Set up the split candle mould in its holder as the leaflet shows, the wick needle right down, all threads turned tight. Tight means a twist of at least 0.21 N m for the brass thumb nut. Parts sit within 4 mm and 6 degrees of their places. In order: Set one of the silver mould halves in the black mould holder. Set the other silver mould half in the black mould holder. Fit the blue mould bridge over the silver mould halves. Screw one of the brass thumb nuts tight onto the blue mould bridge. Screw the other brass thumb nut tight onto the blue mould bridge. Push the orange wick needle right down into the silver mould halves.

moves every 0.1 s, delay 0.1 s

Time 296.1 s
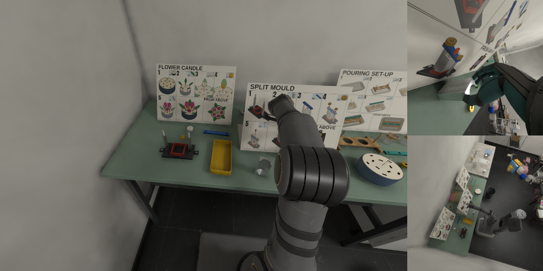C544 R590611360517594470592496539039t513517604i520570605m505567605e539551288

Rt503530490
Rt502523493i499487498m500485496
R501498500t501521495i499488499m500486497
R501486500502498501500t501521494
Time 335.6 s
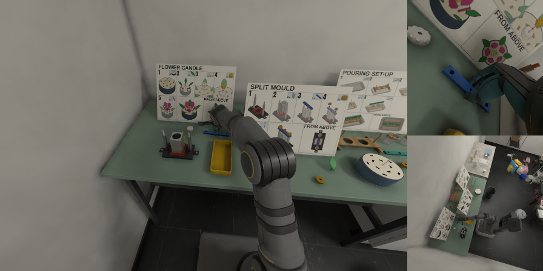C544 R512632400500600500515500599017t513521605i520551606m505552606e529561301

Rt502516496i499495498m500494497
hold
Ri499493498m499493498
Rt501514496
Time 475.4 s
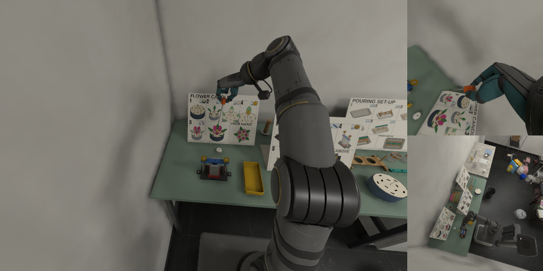C544 R513567372493594533403485520005t513526604i513549606m505538552e534548280

R499514498500501499500
R498530496499502499500
R496547493499503498500
R495555491499504497500
R494560490499505496500
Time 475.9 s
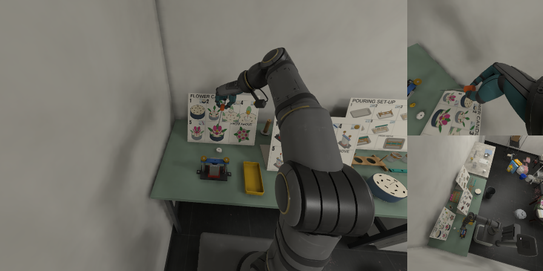C544 R512578370495594533403487522005t513526604i513549606m505538552e536547274

R494561490499505494500
R494558491499505493500
R495552492499505492500
R496542494500504493500
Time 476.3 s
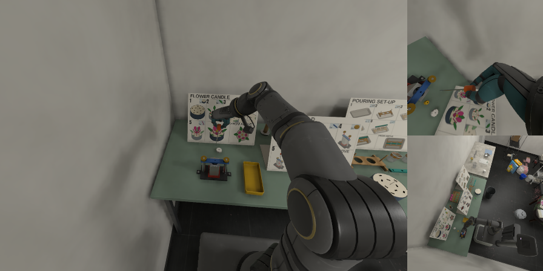C544 R510599367503595532404494528005t513526604i513549606m505538552e537546270

R497532495500503495500
R498519497500502497500
hold
R501502500
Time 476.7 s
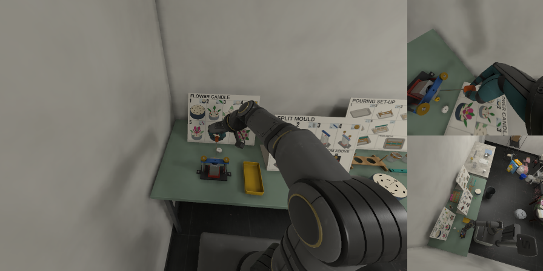C544 R509609365510594532405499532005t513526604i513549606m505538552e537546269

hold
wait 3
R501501501
R501503501500500501500
R501505501500500502500
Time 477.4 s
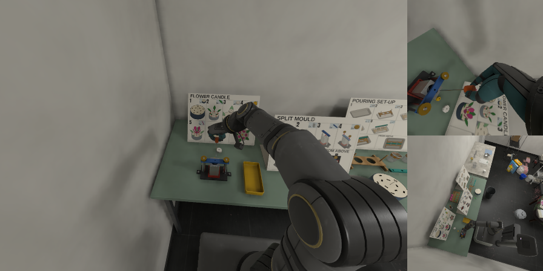C544 R509610365510594532405500532005t513526604i513549606m505538552e537546270

R501506501500500502500
R501507501
R501507501500500501500
R501507500
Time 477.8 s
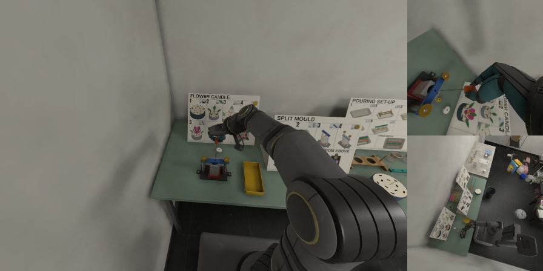C544 R509612366509594532405498532005t513526604i513549606m505538552e537546270

R500507500t500512496i502486495
R500507500
R500507500
R501507500
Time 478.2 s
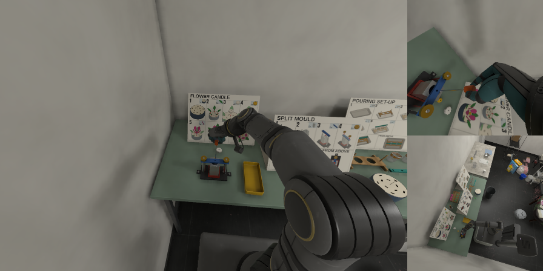C544 R509615366508594532405497532005t512526604i513549606m505538552e536546271

R501507500
R501507500
R501506501
R501506501
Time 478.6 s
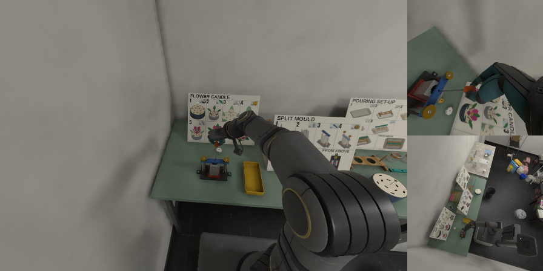C544 R509618366508594532405497532005t512526604i513549606m505538552e536546272

R501505500
R501505500
R501506500
R501499501t502513496i502487495
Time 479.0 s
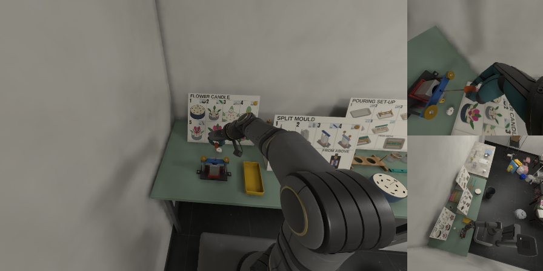C544 R509619366508594532405497532005t512526604i513549606m505538552e536546272

hold
hold
hold
hold
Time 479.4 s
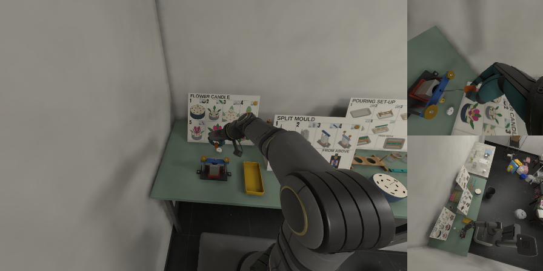C544 R509619366508594532405497532005t512526604i513549606m505538552e535546272

R500500500
R500496500
R500487500
R501479500
R501476500
R501480500t503513496
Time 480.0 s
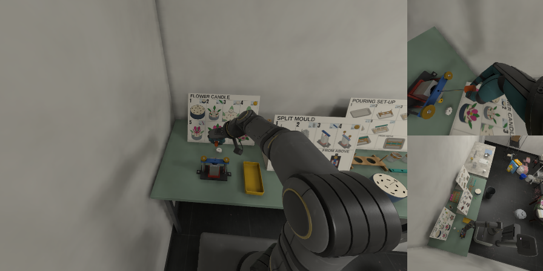C544 R509614366508594532405497532005t512526604i513548606m505538552e537546270

R500487500
hold
hold
hold
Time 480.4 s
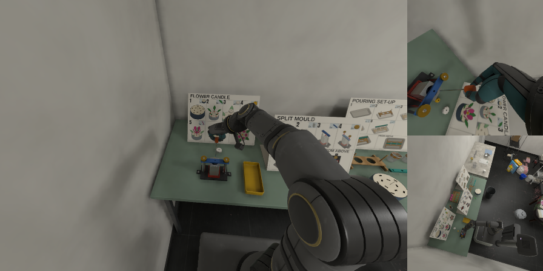C544 R509610365508594532405497532005t513526604i513548606m505538552e537546270

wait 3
R501501500
R501503501
R502505501501500501500
R502507501
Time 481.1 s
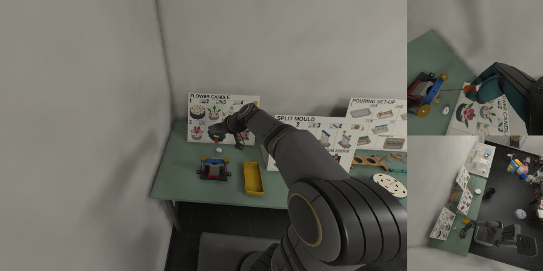C544 R509611365508594532405497532005t513526604i513548606m505538552e537546270

R502507501
R501507500501500500500
R501507500
R501507500
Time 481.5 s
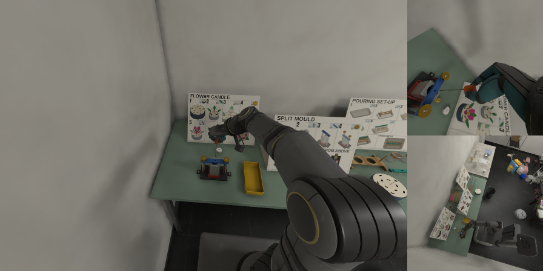C544 R509613366507594533405496532005t513526604i513548606m505538552e537546270

R501507501
R501507501
R500507501
R500506500
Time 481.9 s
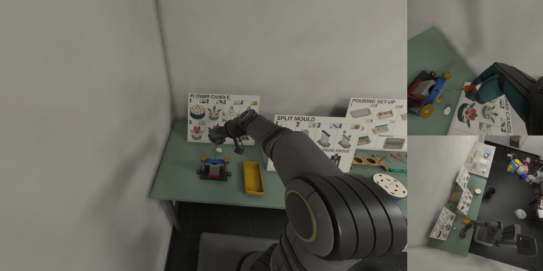C544 R509615366507594533405496532005t513526604i513548606m505538552e537546271

R500506500
R501506500
R501506500
R501506500
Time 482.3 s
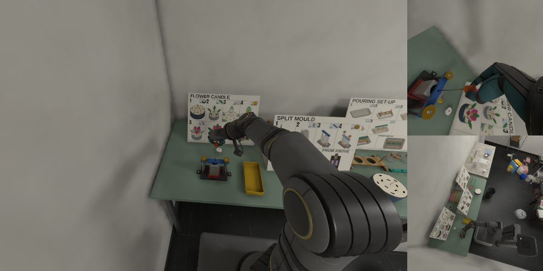C544 R509618366507594533405496532005t513526604i513548606m505538552e536546272

R501506500
R501506501
R501506501
hold
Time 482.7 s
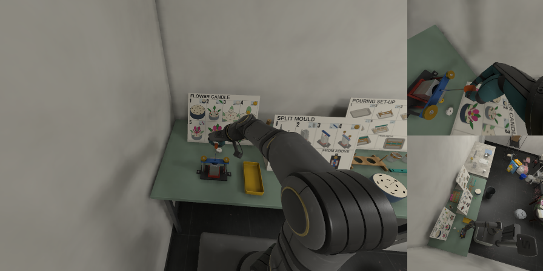C544 R509620366507594533405496532005t513526604i513548606m505538552e535546273

R501502500
hold
hold
hold
